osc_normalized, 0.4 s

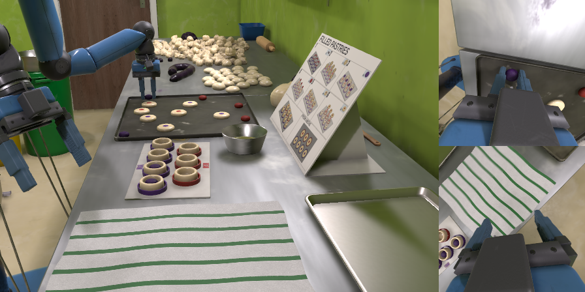R 395 -478 171, 50 -27 -82, -48 -88 0, 94. L 336 479 25, -1 7 -100, 99 14 0, 28. Base. Camera 681 -1099 456, -5 93 -37, 100 5 -1

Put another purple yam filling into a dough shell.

[0.000, 0.000, 0.000, 0.000, 0.000, 0.000, -1.00, 0.053, -0.197, 0.215, 0.126, 0.002, -0.159, 0.45, 0.000, 0.000, 0.000]
